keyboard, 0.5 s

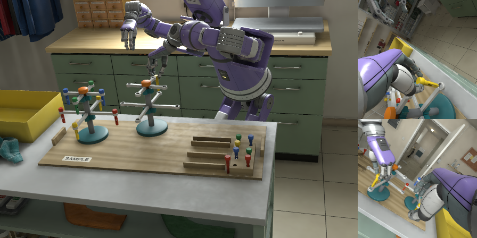R -280 630 1889, -6 93 -37, -16 -38 -91, 46, tips 15 16 124, 24 77 125, 6 77 125, -10 40 66. L -160 714 1729, -19 94 -27, 86 2 -51, 13, tips 15 -34 124, 24 -64 125, 6 -62 125, -10 -43 56. Base. Camera 934, -4 48 88, 100 9 0

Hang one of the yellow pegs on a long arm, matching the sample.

R> x1 L> d1 f10 w1 j1 x13
